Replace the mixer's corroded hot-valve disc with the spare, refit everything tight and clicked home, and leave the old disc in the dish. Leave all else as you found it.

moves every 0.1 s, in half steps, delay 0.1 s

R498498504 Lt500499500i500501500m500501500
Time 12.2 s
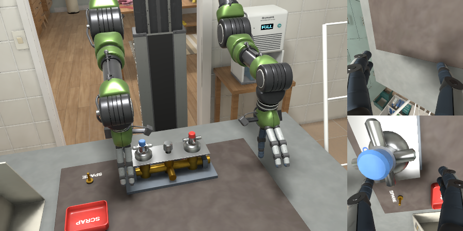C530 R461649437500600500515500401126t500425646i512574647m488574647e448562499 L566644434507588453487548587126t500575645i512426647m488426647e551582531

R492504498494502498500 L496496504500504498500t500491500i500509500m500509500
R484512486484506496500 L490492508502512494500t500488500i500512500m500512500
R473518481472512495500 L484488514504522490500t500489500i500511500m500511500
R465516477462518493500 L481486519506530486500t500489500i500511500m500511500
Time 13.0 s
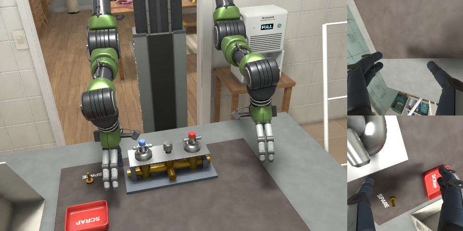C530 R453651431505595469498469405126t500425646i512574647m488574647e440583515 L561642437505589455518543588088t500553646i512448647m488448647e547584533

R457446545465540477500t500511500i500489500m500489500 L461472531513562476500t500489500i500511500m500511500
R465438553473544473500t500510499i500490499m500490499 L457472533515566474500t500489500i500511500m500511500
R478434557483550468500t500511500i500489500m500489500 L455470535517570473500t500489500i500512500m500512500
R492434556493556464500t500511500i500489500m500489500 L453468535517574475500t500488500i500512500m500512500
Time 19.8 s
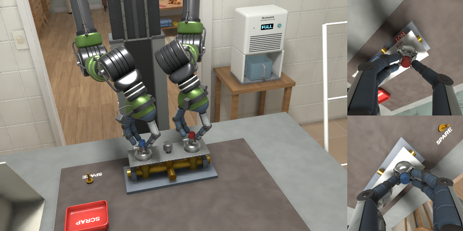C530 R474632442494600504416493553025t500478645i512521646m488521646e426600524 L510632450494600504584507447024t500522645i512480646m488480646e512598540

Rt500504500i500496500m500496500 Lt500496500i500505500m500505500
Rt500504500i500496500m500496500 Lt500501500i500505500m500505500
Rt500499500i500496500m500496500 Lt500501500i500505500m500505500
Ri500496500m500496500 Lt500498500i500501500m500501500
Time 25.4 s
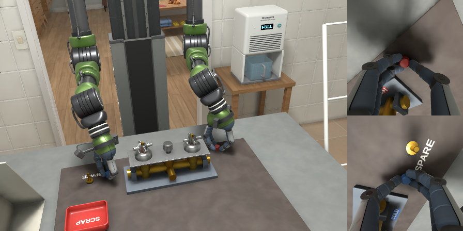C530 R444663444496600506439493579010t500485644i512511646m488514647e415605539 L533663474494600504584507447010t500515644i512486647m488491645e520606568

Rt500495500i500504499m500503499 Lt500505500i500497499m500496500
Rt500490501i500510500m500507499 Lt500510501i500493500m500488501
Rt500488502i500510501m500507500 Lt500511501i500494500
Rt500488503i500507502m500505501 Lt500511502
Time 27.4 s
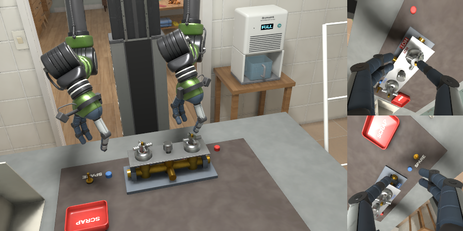C530 R442626435500600500420500560055t500463645i512535646m488535647e416602525 L506627456496600506562507422046t500533646i512469647m488470646e513600546

L430526455500526500500
L449524468500518502500
L473514483
L490506494498504502500
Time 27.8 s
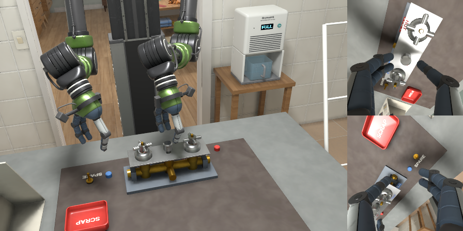C530 R441626435500600500420500560055t500463645i512535646m488535647e416602525 L493630447497600507548507413046t500533646i512469647m488470646e508597539

hold
hold
hold
hold
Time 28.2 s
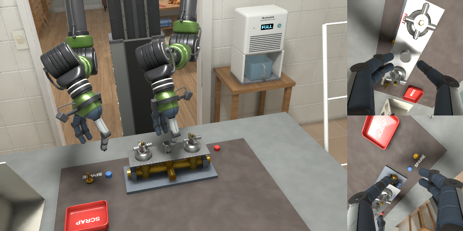C530 R442626435500600500420500560055t500463645i512535646m488535647e416602525 L492631446497600506547507412046t500533646i512469647m488470646e508596538

hold
L502514502
L502528502500502500500
L504536504
L502532504
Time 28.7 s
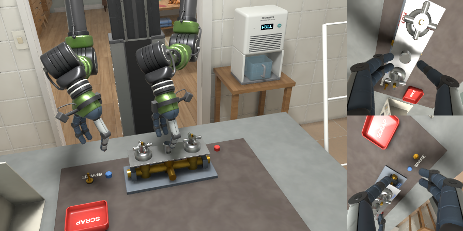C530 R441626435500600500420500560055t500463645i512535646m488535647e416602525 L492633446497600506546507412046t500533646i512469647m488470646e508597539

L502526504
L500520502
hold
hold
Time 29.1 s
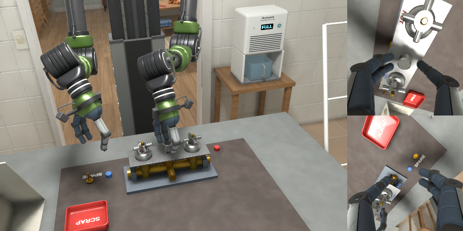C530 R442626435500600500420500560055t500463645i512535646m488535647e416602525 L492638446497600507546507411046t500533646i512469647m488470646e508597540

hold
Lt500496500i500504500m500504500
Lt500488500i500512500m500511500
Lt500488500m500511500
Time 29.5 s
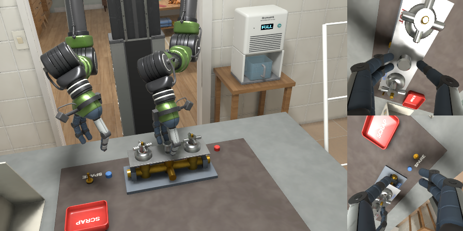C530 R441626435500600500420500560055t500463645i512535646m488535647e416602525 L492639446497600507546507411045t500532646i512470647m488470646e508597540

Lt500488500i500512500m500511500
Lt500496499i500503500m500502500
Lt500485494i500511496m500511496
Lt500475488i500519492m500519493
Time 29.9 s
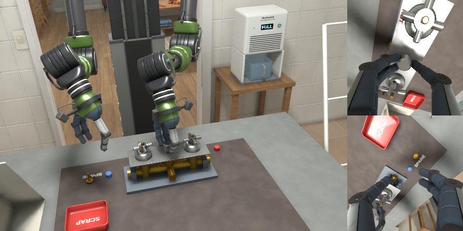C530 R442626435500600500420500560055t500463645i512535646m488535647e416602525 L492639446497600506546507411022t500520645i512481647m488481646e508597540

Lt500470484i500525489m500524490
hold
Lt500470483i500525488m500524489
Lt500468481i500527487m500525488
L502492504
L500486504t500469482
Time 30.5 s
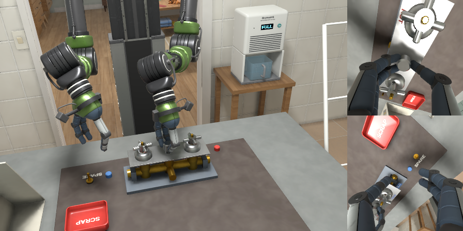C530 R442626435500600500420500560055t500463645i512535646m488535647e416602525 L492639446497600506546507411016t500516644i512483646m488484645e508597540

L500482504
L500476504
L502484504
L500488502
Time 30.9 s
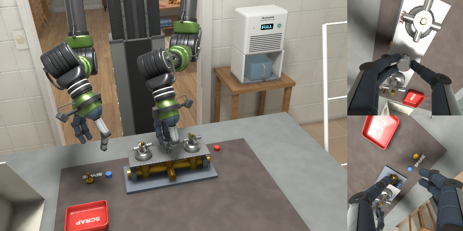C530 R441626435500600500420500560055t500463645i512535646m488535647e416602525 L492637446497600506546507411015t500516643i512483646m488484645e508597540

L500492502
hold
L502498502
hold
hold
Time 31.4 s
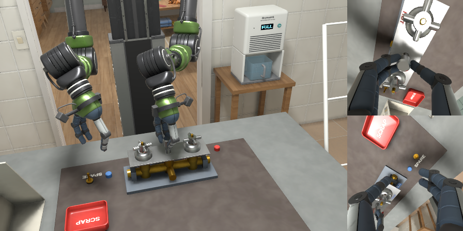C530 R441626435500600500420500560055t500463645i512535646m488535647e416602525 L492635446497600506546507411015t500516643i512483646m488484645e508597540

hold
L500494502t500472484i500525488m500524489
L502488502t500477489i500521491m500519492
L504476496t500480492i500518493m500516494
L510472490500502500500t500483493i500516494m500514494
L523486475500506500500t500484494i500514495m500513495
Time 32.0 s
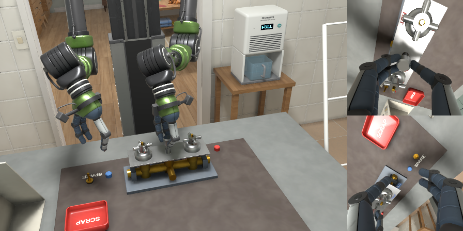C530 R441626435500600500420500560055t500463645i512535646m488535647e416602525 L492634446497600506546507411016t500516644i512483646m488484645e508597539

L536508457500508500500t500485494m500512496
L551536438500512500500t500486495i500513495m500511496
L559554426498514500500i500512495m500510496
L563570423498514500500t500487495
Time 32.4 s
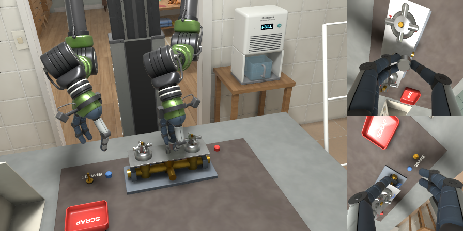C530 R441626435500600500420500560055t500463645i512535646m488535647e416602525 L498634439497600507542508409017t500517644i512483646m488484646e509594534

L561580424498514500500i500511496m500510497
L557588432498512500500t500487496
L550590442498512500500m500509497
L536584459
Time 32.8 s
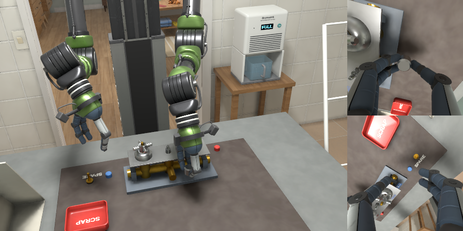C530 R442626435500600500420500560055t500463645i512535646m488535647e416602525 L508648425498600508534508406017t500517644i512483646m488484646e513588523

L523574475
L510552490498502500500
L504530498
L502512502
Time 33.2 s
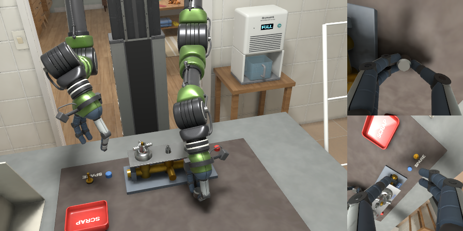C530 R442626435500600500420500560055t500463645i512535646m488535647e416602526 L513662418498600508531508405017t500518645i512483646m488484646e515580514

hold
Lt500489495
hold
hold
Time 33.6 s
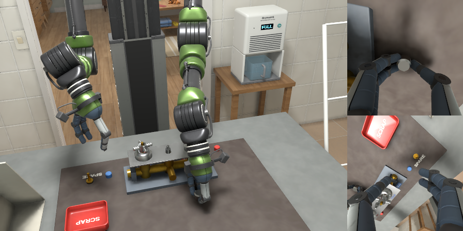C530 R441626435500600500420500560055t500463645i512535646m488535647e416602526 L513663418498600507530507405017t500517645i512483646m488483646e515580514

Lt500489496
hold
hold
hold
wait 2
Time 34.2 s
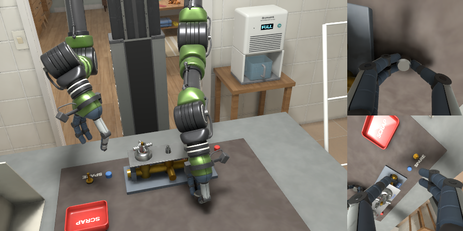C530 R442626435500600500420500560055t500463645i512535646m488535647e416602525 L513663418498600507530507405017t500517644i512483646m488483646e515580514

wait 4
Lt500490497i500510497
Lt500496499i500505499m500504499
Lt500501500i500499500m500499500
Lt500502500i500498500m500498500
Lt500503500i500498500m500497500
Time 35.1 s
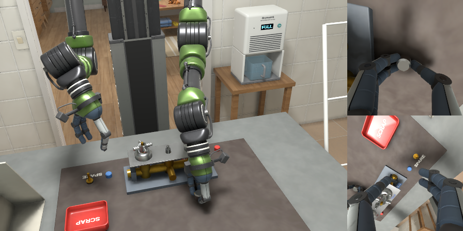C530 R441626435500600500420500560055t500463645i512535646m488535647e416602525 L513663418498600507530507405019t500518644i512481647m488482646e515580514

Lt500505500i500497499m500497499
Lt500508501i500495500m500494500
Lt500510502i500494500m500493500
Lt500511503m500496501
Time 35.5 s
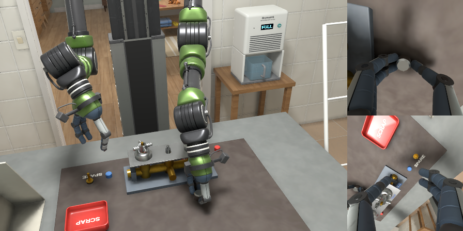C530 R442626435500600500420500560055t500463645i512535646m488535647e416602525 L513663418498600507530507405026t500520643i512477646m488477646e515580514

Lt500511502i500498500
Lt500513502i500498500m500498500
R516500505500498500500 L500490502t500522501i500491500m500490500
R534500509 L502472502t500523501i500490500
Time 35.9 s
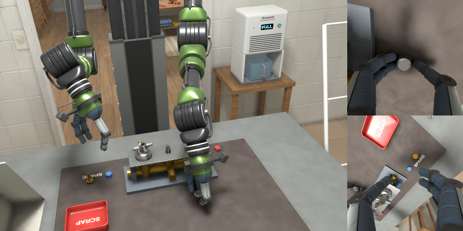C530 R441626435500600500420500560055t500463645i512535646m488535647e416602525 L513663418498600507530507405035t500526644i512474646m488474646e515580514

R565500517500494502500 L500446506t500519500i500492500
R595498526500492502500 L500422510500496500500t500499500
R615498533500490502500 L497406528498488500500t500491500
R621498535500490502500 L496400546498476500500
